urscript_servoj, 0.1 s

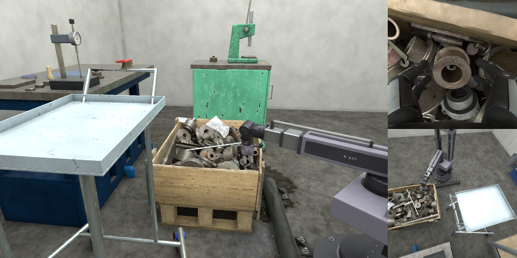R joints -14 67 67 -14 -85 -128, 680 96 157, 14 -21 -97, -78 58 -24, 91, tips 18 -54 147, 18 53 146, -18 53 146, -18 -54 147. Torso joints 255. Camera -153 1117 868, 74 -57 -36, -61 -79 -1
servoj([-0.2438, 0.067, 0.067, -0.2444, -1.4850, -2.2404])
rq_move(70)
set_thumb([0.018, -0.054, 0.147])
set_index([0.018, 0.053, 0.146])
set_middle([-0.018, 0.053, 0.146])
set_ring([-0.018, -0.054, 0.147])
set_torso([0.255])

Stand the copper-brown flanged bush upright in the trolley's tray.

rq_move(89)
set_thumb([0.018, -0.048, 0.147])
set_index([0.018, 0.048, 0.146])
set_middle([-0.018, 0.048, 0.146])
set_ring([-0.018, -0.050, 0.147])
